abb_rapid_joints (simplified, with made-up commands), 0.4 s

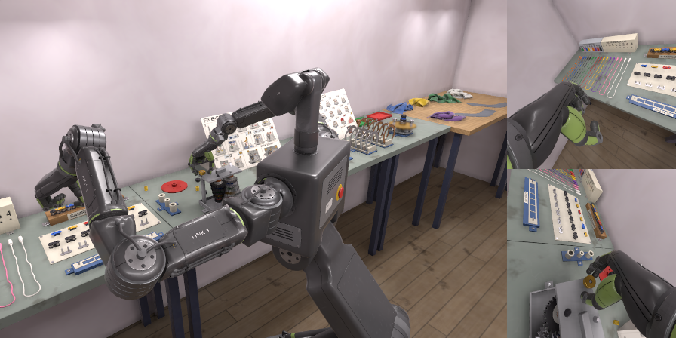R joints 116 48 -121 105 86 -41 30, 528 -175 154, 0 0 -100, 87 50 0, 37, tips 15 20 124, 24 73 126, 6 73 125, -10 41 66, -21 40 59. L joints 100 79 -66 104 75 -93 55, 459 434 320, 9 -15 -98, -86 -50 0, 23, tips 17 -20 107, 16 -73 108, 6 -44 74, -10 -40 66, -22 -39 60. Torso joints 391. Base. Camera -314 852 769, 46 -78 -42, -86 -50 -1
T_ROB_R: MoveAbsJ [116.3,48.5,-121.3,104.8,86.1,-41.5,29.8], v10, fine, tool0;
T_ROB_R: g_MoveTo 37.4;
T_ROB_R: Set_thumb [14.8,20.4,124.3];
T_ROB_R: Set_index [23.6,72.9,125.7];
T_ROB_R: Set_middle [6.0,72.6,124.9];
T_ROB_R: Set_ring [-9.7,40.6,65.8];
T_ROB_R: Set_little [-21.1,39.6,59.2];
T_ROB_L: MoveAbsJ [100.1,78.7,-66.1,104.4,74.9,-93.1,54.8], v10, fine, tool0;
T_ROB_L: g_MoveTo 23.1;
T_ROB_L: Set_thumb [16.8,-20.3,106.5];
T_ROB_L: Set_index [16.4,-73.3,107.7];
T_ROB_L: Set_middle [6.1,-43.5,74.1];
T_ROB_L: Set_ring [-10.0,-40.3,65.9];
T_ROB_L: Set_little [-21.6,-39.0,59.5];
Set_torso [391.3];
Set_base [0.0,0.0,0.0];

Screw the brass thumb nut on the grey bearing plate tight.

T_ROB_R: MoveAbsJ [97.3,49.8,-97.2,90.3,111.6,-55.0,-29.7], v300, fine, tool0;
T_ROB_R: g_MoveTo 37.3;
T_ROB_R: Set_thumb [14.9,20.4,124.3];
T_ROB_R: Set_index [23.7,73.7,125.7];
T_ROB_R: Set_middle [5.9,71.9,124.9];
T_ROB_R: Set_ring [-9.8,40.8,65.1];
T_ROB_R: Set_little [-21.6,39.5,58.6];
T_ROB_L: MoveAbsJ [99.8,78.9,-66.2,104.7,74.8,-92.7,54.9], v10, fine, tool0;
T_ROB_L: g_MoveTo 23.3;
T_ROB_L: Set_thumb [16.9,-20.3,106.5];
T_ROB_L: Set_index [16.6,-73.7,107.6];
T_ROB_L: Set_middle [6.1,-43.5,74.2];
T_ROB_L: Set_little [-21.0,-39.1,59.0];
Set_torso [393.8];
Set_base [-0.1,-0.1,0.0];
